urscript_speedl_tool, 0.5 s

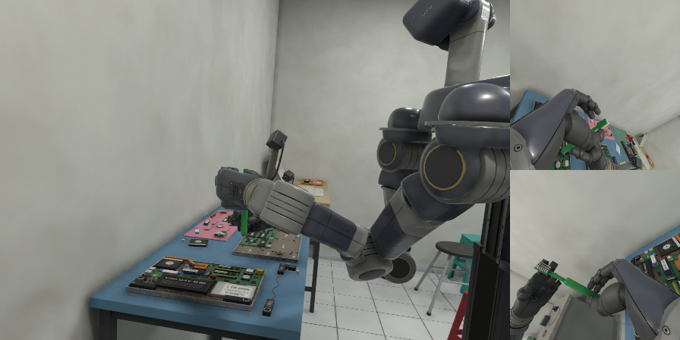R -11 206 789, -18 0 -98, -98 5 18, 9, tips 15 33 124, 24 57 126, 6 58 125, -10 43 56, -22 42 51. L -17 97 741, 18 0 98, 98 0 -18, 28, tips 15 -25 124, 24 -68 126, 6 -68 125, -10 -40 66, -21 -39 59. Base. Camera 404, 1 11 99, 100 -7 0

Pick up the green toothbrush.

speedl(in_tool([0.000, 0.000, 0.000, 0.00, 0.00, 0.00]), a=5) # right
rq_move(255) # right
set_thumb([0.000, 0.000, 0.000]) # right
set_index([0.000, 0.000, 0.000]) # right
set_middle([0.000, 0.000, 0.000]) # right
set_ring([0.000, 0.000, 0.000]) # right
set_little([0.000, 0.000, 0.000]) # right
speedl(in_tool([-0.002, -0.004, 0.038, 0.01, 0.13, -0.01]), a=5) # left
rq_move(181) # left
set_thumb([0.000, 0.000, 0.000]) # left
set_index([0.000, 0.000, 0.000]) # left
set_middle([0.000, 0.000, 0.000]) # left
set_ring([0.000, 0.000, 0.000]) # left
set_little([0.000, 0.000, 0.000]) # left
set_base([0.000, 0.000, 0.000])
